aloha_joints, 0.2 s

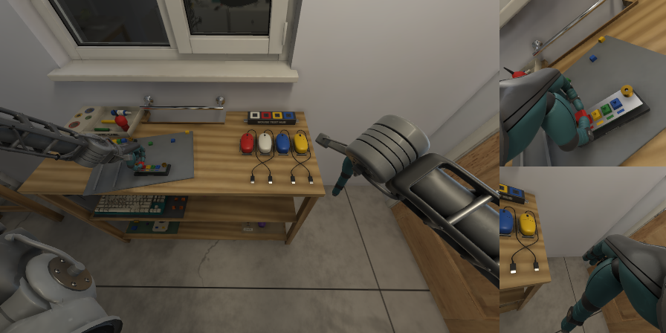R joints 97 16 -85 91 -119 87 -106, 578 39 236, 0 0 -100, 100 0 0, 96, tips 15 -12 123, 21 106 124, 4 106 125, -13 107 122. L joints 6 132 -67 118 7 -12 135, 280 662 48, 0 -1 -100, -74 -67 1, 5, tips 18 -32 107, 18 -59 108, 7 -45 63, -10 -43 56. Torso joints 389. Camera 216 49 626, 46 40 -80, 66 -76 0
[0.112, 2.311, -1.164, 2.062, 0.127, -0.208, 2.361, 0.05, 0.018, -0.032, 0.107, 0.018, -0.059, 0.108, 0.007, -0.045, 0.063, -0.010, -0.043, 0.056, 1.690, 0.272, -1.475, 1.580, -2.077, 1.523, -1.846, 1.00, 0.015, -0.012, 0.123, 0.021, 0.106, 0.124, 0.004, 0.106, 0.125, -0.013, 0.107, 0.122, 0.389]

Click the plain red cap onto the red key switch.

[0.108, 2.310, -1.160, 2.058, 0.150, -0.203, 2.340, 0.00, 0.018, -0.037, 0.105, 0.019, -0.053, 0.105, 0.007, -0.045, 0.063, -0.010, -0.043, 0.055, 1.690, 0.272, -1.475, 1.580, -2.077, 1.523, -1.846, 1.00, 0.015, -0.012, 0.123, 0.021, 0.106, 0.124, 0.004, 0.106, 0.125, -0.013, 0.107, 0.122, 0.389]
